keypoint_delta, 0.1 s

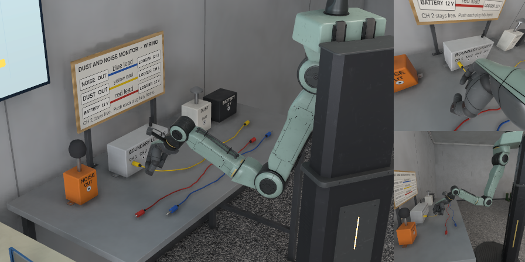R -180 1029 1852, -44 88 -18, -13 13 98, 17, tips 22 31 129, 23 82 130, 8 53 89, -14 49 79. Base. Camera 1120, 0 42 91, 100 0 0

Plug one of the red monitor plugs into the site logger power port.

R499503484512500484498499491t500500500i500500500m500500500r500500500 B500500500
